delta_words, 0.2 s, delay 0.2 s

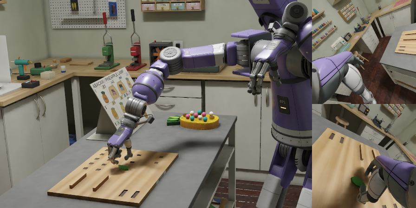R -159 672 1654, 0 100 0, -70 0 -71, 19, tips 17 23 106, 17 71 108, 6 44 74, -10 40 66. L 308 317 1329, 0 100 -1, 80 0 60, 96, tips 15 12 123, 21 -106 124, 4 -106 125, -13 -107 122. Base. Camera 1569, -1 26 97, 100 4 0

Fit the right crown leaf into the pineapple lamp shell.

R left 1 down 4 tipaway 0 open 1t500499500m500500500r500500500 L right 0 B500500500
